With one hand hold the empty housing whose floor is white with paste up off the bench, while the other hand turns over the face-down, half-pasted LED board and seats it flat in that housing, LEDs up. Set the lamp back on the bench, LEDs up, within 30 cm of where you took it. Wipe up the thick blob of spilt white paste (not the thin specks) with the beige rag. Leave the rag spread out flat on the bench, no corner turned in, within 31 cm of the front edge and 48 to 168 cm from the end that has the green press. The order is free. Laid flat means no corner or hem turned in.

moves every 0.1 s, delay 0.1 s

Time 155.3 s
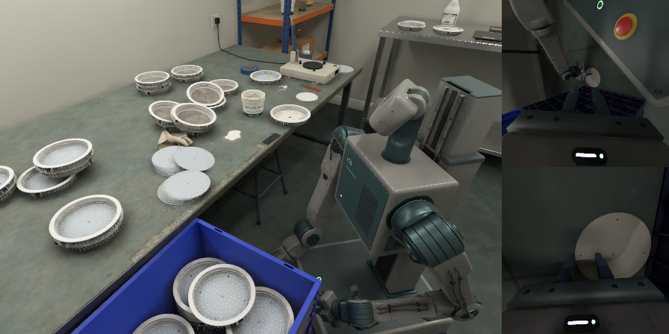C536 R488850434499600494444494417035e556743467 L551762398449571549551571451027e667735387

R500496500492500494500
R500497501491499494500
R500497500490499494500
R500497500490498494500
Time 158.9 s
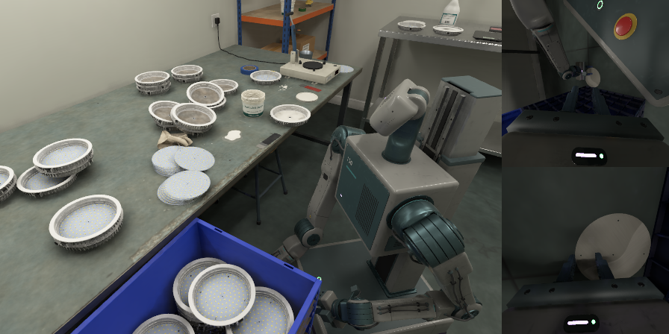C536 R488851435497600494446493416037e557743467 L551762398449571549551571451027e667735387

R499496497500500500500
R499494497499500501500
R498493497498500502500
hold
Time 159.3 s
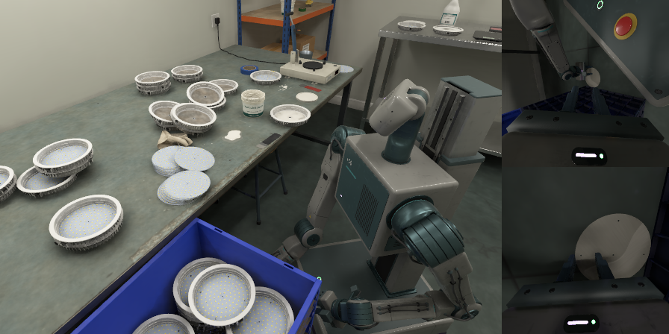C536 R488851435497600495446494416037e557743467 L551762398449571549551571451027e667735387

hold
hold
hold
R499497498496500498500
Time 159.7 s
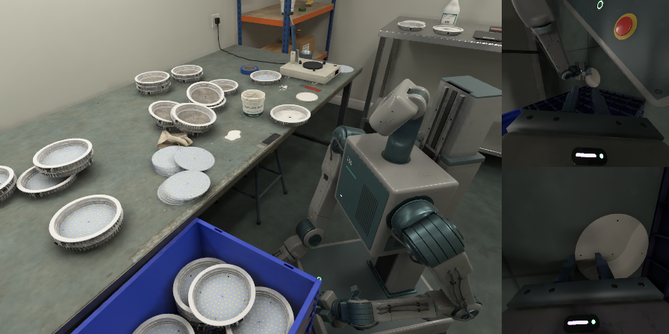C536 R488850435496600494447493416037e559744467 L551762398449571549551571451027e667735387

R499496498493499496500
R498495498490499494500
R498495498489498492500
R498496498489498491500
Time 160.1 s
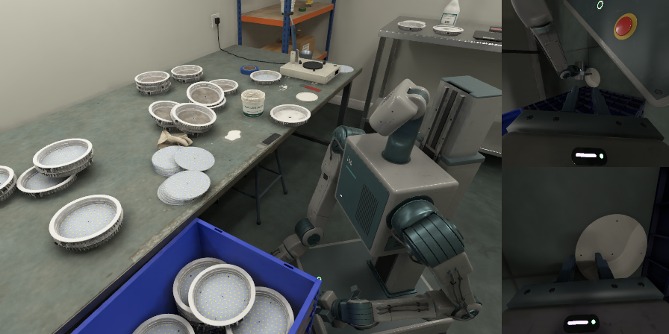C536 R488850435500599489447491416037e557744468 L551762398449571549551571451027e667735388

R499496498489498490500
R500498500490498491500
R500497500490498492500
R500497500493498494500
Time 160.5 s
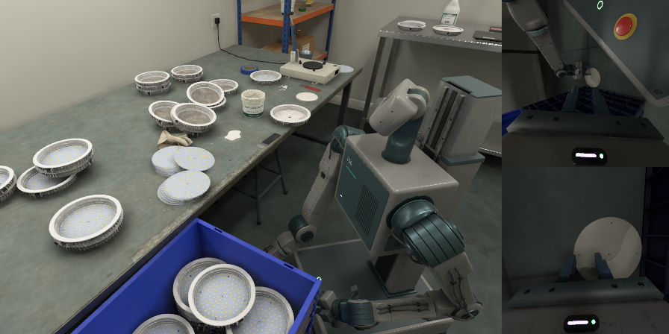C536 R488849434512596476447486416035e548741472 L551762398449571549551571451027e667735388

hold
hold
hold
hold
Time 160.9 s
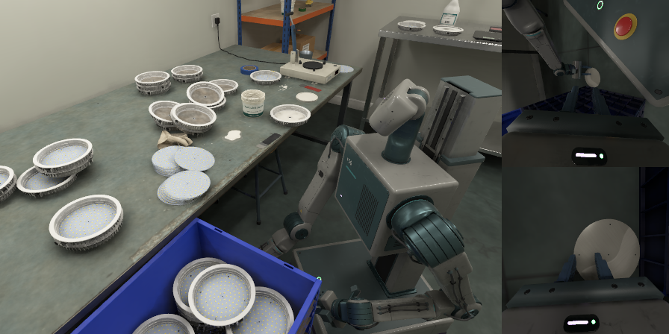C536 R488848434516595472448484416035e546740473 L551762398449571549551571451027e667735388

R500500500501500502500
R501500501503501504500
R502501502506502508500
R503500504508503510500
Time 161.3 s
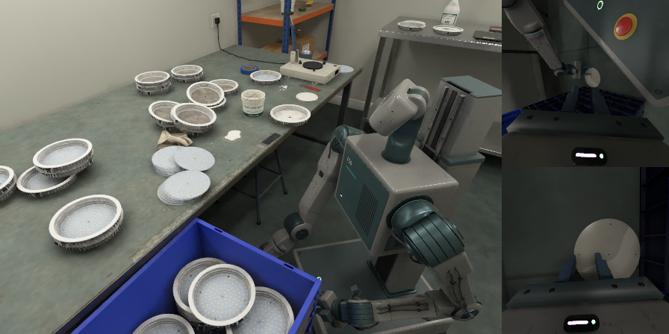C536 R488849434514595474448484416035e549742473 L551762398449571549551571451027e667735388

R503501505510503513500
R504501506511503513500
R503502504511502511500
R502503502509502508500
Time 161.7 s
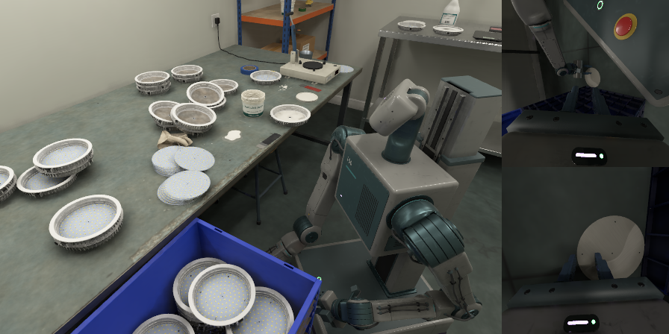C536 R489849436500599484447486416035e560745471 L551762398449571549551571451027e667735388

R500504500507501504500
R499504498505501501500
R498503497
R497502497
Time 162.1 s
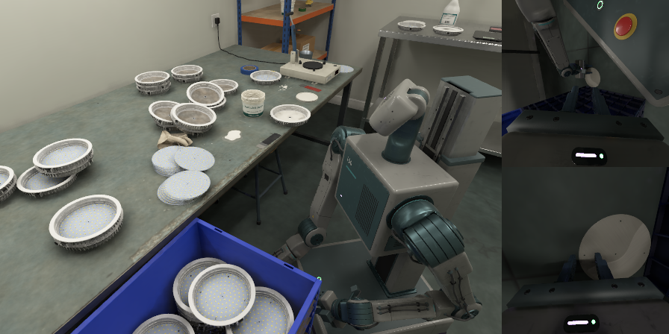C536 R489851436496599491447490416035e561745469 L551762398449571549551571451027e667735388

R498501497
R497501496
hold
R497501496
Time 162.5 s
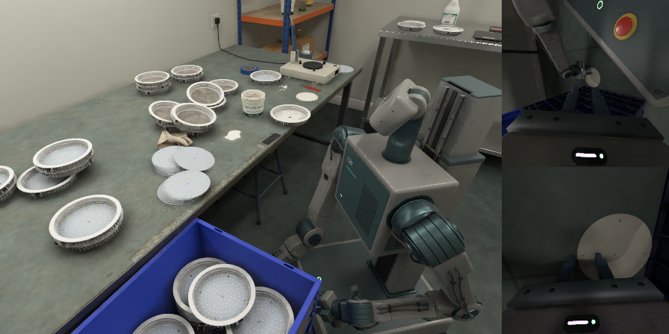C536 R488851435496600493446492416037e558744468 L551762398449571549551571451027e667735387

R497501496
R498501497
R498500497499499501500
R498499497
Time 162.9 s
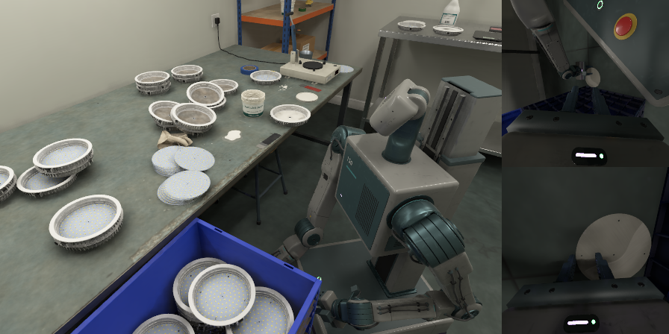C536 R488851435497600494446493416037e557743467 L551762398449571549551571451027e667735387

R498498497500499500500
R499496498
R499494498499500501500
R499493498497500502500
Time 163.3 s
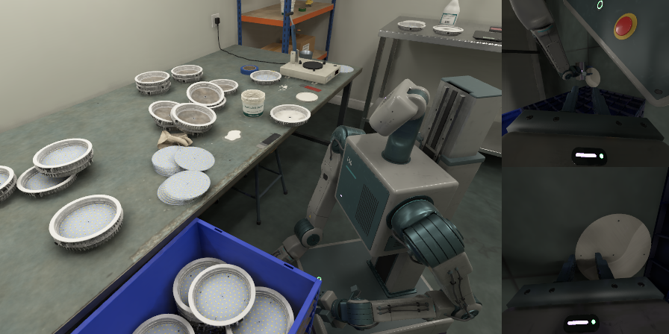C536 R488851435497600495447494416037e557743467 L551762398449571549551571451027e667735387

hold
R499496498
hold
hold
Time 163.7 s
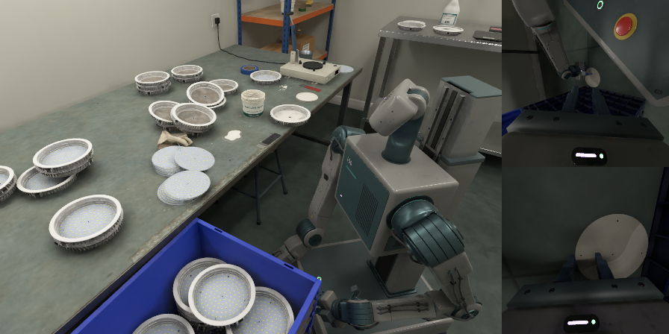C536 R488850435496600493447492416037e559744467 L551762398449571549551571451027e667735388

hold
hold
hold
hold
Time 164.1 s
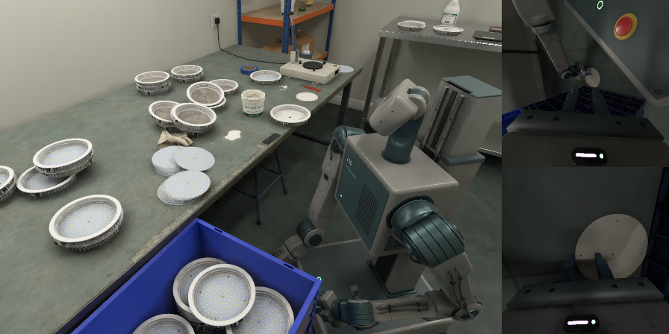C536 R488850435496600493447492416037e559744467 L551762398449571549551571451027e667735388

hold
hold
R499498498498500501500
R499497498497500502500
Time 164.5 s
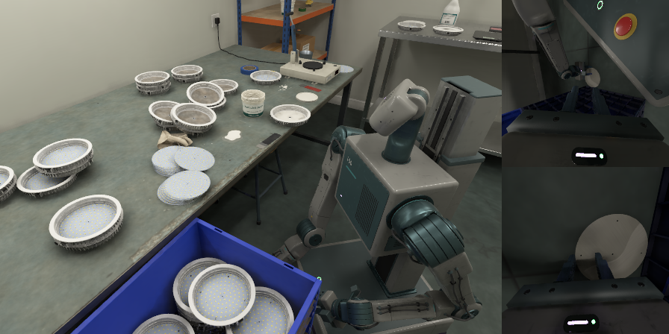C536 R488850435496600493447492416037e559744467 L551762398449571549551571451027e667735388

R499497498496500503500
R499497498496500503500
R498497498495500503500
R498497498495500503500
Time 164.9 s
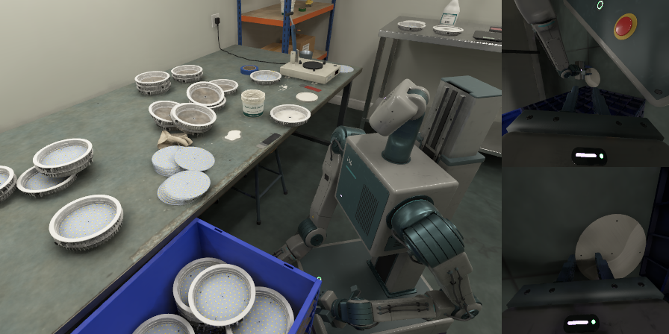C536 R488849435494599490447488416037e561745468 L551762398449571549551571451027e667735388

R498497498495500503500
R499497498496500503500
hold
hold
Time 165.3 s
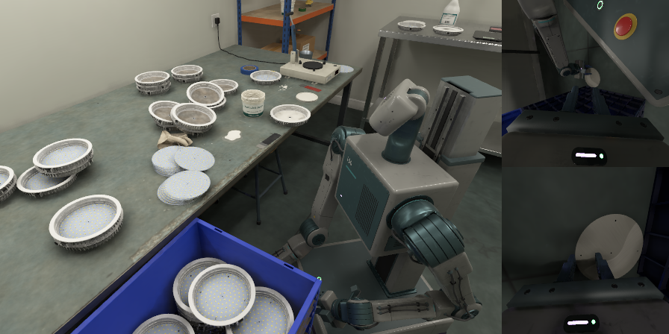C536 R488849435492599486447484417037e563746469 L551762398449571549551571451027e667735388

R498498498498500501500
hold
hold
hold
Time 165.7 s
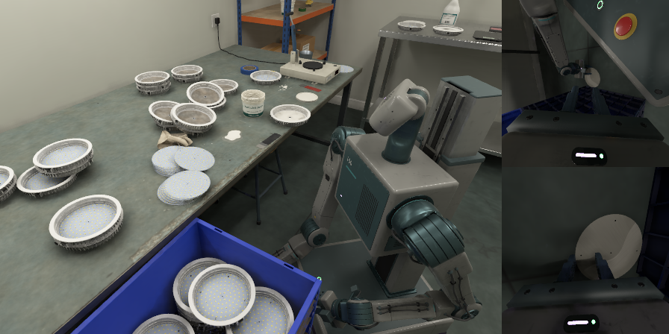C536 R488849435491598485448482417037e564746470 L551762398449571549551571451027e667735387

R498498498499500500500
R498498498498500499500
hold
R498498498497500498500
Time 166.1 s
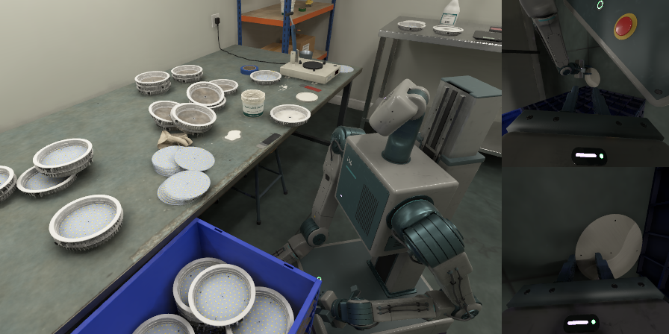C536 R488849435492598484447482417037e564746470 L551762398449571549551571451027e667735387

R499498498497500498500
R498498498497500498500
R499498498497500498500
R499498498497500498500
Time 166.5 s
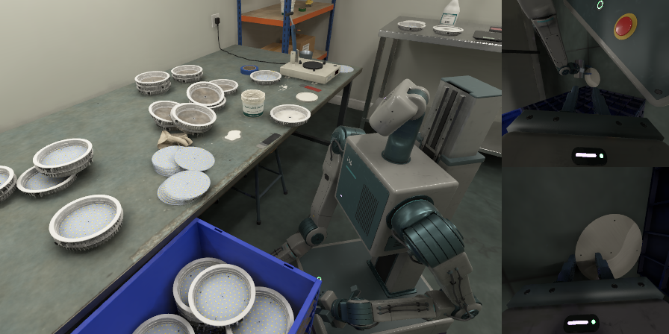C536 R488849435494598482447482417037e562746471 L551762398449571549551571451027e667735388

hold
hold
hold
hold
